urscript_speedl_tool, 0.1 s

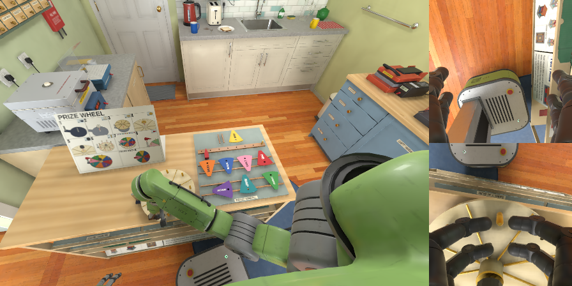R -181 706 201, 0 100 0, -93 0 -36, 17, tips 18 -17 130, 18 17 130, -18 16 130, -18 -17 130. L -413 928 -84, 0 100 0, -4 0 100, 126, tips 18 74 147, 18 -74 147, -18 -74 147, -18 74 147. Base. Head -20 52. Camera 1613, 2 79 62, 100 -2 0

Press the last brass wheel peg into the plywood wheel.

speedl(in_tool([-0.050, -0.151, -0.121, 0.00, 0.00, 0.00]), a=5) # right
rq_move(219) # right
set_thumb([0.000, 0.000, 0.000]) # right
set_index([0.000, 0.000, 0.000]) # right
set_middle([0.000, 0.000, 0.000]) # right
set_ring([0.000, 0.000, 0.000]) # right
speedl(in_tool([0.000, 0.000, 0.000, 0.00, 0.00, 0.00]), a=5) # left
rq_move(0) # left
set_thumb([0.000, 0.000, 0.000]) # left
set_index([0.000, 0.000, 0.000]) # left
set_middle([0.000, 0.000, 0.000]) # left
set_ring([0.000, 0.000, 0.000]) # left
set_base([0.000, 0.000, 0.00])
set_head([0.00, 0.00])
